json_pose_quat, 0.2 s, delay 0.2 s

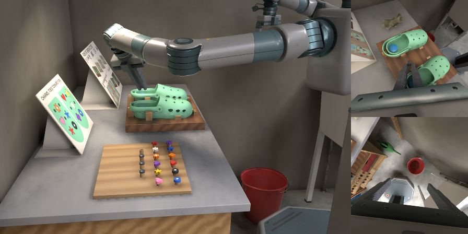R 507 -124 248, 0 0 -100, 0 -100 0, 128. L 583 569 146, 16 -51 -84, -82 -55 18, 15. Base. Camera -581 1276 501, 75 -57 -34, -60 -80 0
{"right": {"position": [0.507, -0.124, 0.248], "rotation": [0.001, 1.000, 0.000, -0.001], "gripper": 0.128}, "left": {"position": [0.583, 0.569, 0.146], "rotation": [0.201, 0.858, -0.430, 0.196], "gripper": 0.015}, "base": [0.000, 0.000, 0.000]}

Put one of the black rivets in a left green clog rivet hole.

{"left": {"position": [0.588, 0.520, 0.106], "rotation": [0.206, 0.888, -0.289, 0.293], "gripper": 0.000}}
